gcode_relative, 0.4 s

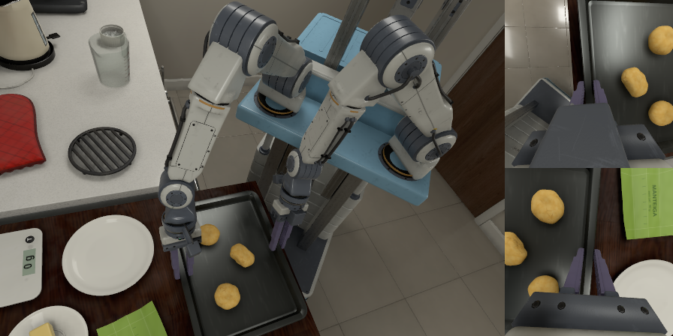R 752 -178 29, 24 25 -94, 72 -69 0, 19. L 573 -8 27, 35 14 -93, 72 -67 17, 17. Camera 1000 -50 787, -63 -12 -77, -42 89 20

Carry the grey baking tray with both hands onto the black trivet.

T1 G91 G1 X-0.5 Y-0.7 Z24.9 A0.0 B0.0 C0.0 S0.3
T2 G91 G1 X0.3 Y-0.4 Z25.5 A0.0 B0.0 C0.0 S0.4
